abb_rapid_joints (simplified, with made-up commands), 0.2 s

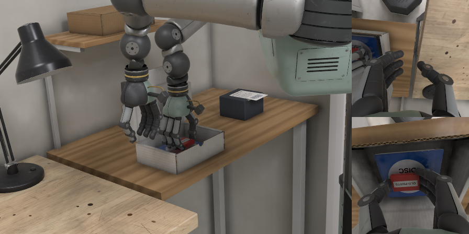R joints 66 78 -93 128 -72 -20 88, 331 -361 47, 0 0 -100, 66 75 0, 59, tips 0 -50 145, 23 18 147, 0 26 147, -23 26 147. L joints 98 -20 -107 76 -71 10 56, 434 -193 140, 4 -2 -100, 65 76 1, 30, tips 0 24 145, 23 -23 146, 0 -24 147, -23 -23 147. Torso joints 877. Base. Camera 300 1105 616, 3 -95 -32, -100 -1 -6
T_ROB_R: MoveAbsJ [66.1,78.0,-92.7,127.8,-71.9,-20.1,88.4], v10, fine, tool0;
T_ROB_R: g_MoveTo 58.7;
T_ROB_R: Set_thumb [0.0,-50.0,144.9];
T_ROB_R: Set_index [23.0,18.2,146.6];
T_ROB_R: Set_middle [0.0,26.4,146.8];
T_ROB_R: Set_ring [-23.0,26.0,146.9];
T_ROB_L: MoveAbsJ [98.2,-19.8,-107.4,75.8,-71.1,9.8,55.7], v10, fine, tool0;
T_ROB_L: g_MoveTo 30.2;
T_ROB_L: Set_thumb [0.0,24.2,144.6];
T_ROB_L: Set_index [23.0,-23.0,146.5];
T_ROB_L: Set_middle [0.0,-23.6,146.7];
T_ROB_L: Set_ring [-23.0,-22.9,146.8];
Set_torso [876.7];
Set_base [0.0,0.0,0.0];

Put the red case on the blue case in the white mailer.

T_ROB_R: MoveAbsJ [65.7,77.8,-92.9,127.6,-71.2,-20.5,88.1], v20, fine, tool0;
T_ROB_R: g_MoveTo 44.3;
T_ROB_R: Set_thumb [0.0,-34.5,144.7];
T_ROB_R: Set_index [23.0,17.9,146.6];
T_ROB_R: Set_middle [0.0,14.4,143.8];
T_ROB_R: Set_ring [-23.0,15.4,144.5];
T_ROB_L: MoveAbsJ [98.2,-19.8,-107.3,75.9,-71.1,9.8,55.7], v10, fine, tool0;
T_ROB_L: Set_thumb [0.0,24.1,144.6];
T_ROB_L: Set_index [23.0,-23.1,146.4];
T_ROB_L: Set_middle [0.0,-23.6,146.9];
T_ROB_L: Set_ring [-23.0,-22.8,146.8];
Set_base [0.1,0.0,0.0];
